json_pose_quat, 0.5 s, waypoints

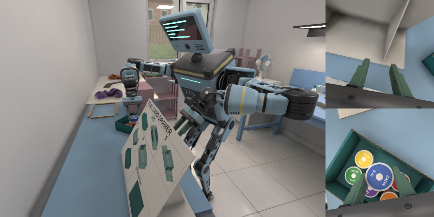R 536 -78 103, 11 36 -93, 95 -32 -1, 50. L 486 248 145, 68 -20 -70, -28 -96 0, 40. Base. Camera 895 709 509, -54 -75 -38, -81 58 1
{"right": {"position": [0.536, -0.078, 0.103], "rotation": [0.114, -0.797, -0.573, -0.153], "gripper": 0.050}, "left": {"position": [0.486, 0.248, 0.145], "rotation": [0.056, 0.913, -0.130, 0.382], "gripper": 0.040}, "base": [0.000, 0.000, 0.000]}

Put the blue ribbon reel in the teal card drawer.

{"right": {"position": [0.543, -0.074, 0.074], "rotation": [0.120, -0.775, -0.602, -0.149], "gripper": 0.047}}
